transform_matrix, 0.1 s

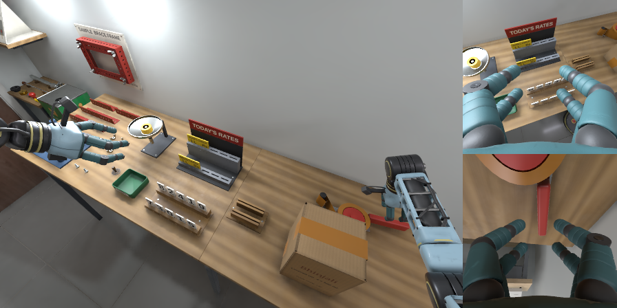R 448 -536 116, -10 -36 -93, 96 -28 1, 36, tips 19 -26 131, 19 26 131, -19 26 131, -19 -26 131. L 502 295 381, 54 -55 -64, -71 -70 0, 49, tips 19 33 131, 19 -33 131, -19 -33 131, -19 33 131. Base. Head 0 48. Camera 132 0 751, 67 0 -74, 0 -100 0
right matrix: 0.264 0.959 -0.101 0.448 0.888 -0.283 -0.363 -0.536 -0.377 0.007 -0.926 0.116; gripper: 0.036; thumb: 0.019 -0.026 0.131; index: 0.019 0.026 0.131; middle: -0.019 0.026 0.131; ring: -0.019 -0.026 0.131
left matrix: 0.449 -0.713 0.538 0.502 -0.457 -0.701 -0.548 0.295 0.768 0.000 -0.641 0.381; gripper: 0.049; thumb: 0.019 0.033 0.131; index: 0.019 -0.033 0.131; middle: -0.019 -0.033 0.131; ring: -0.019 0.033 0.131
base: 0.000 0.000 0.000
head: -0.001 0.837

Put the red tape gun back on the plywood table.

right matrix: 0.264 0.958 -0.108 0.439 0.888 -0.285 -0.361 -0.529 -0.377 -0.001 -0.926 0.177; thumb: 0.019 -0.027 0.131
left matrix: 0.449 -0.713 0.538 0.502 -0.456 -0.701 -0.548 0.295 0.768 0.000 -0.640 0.381; gripper: 0.050
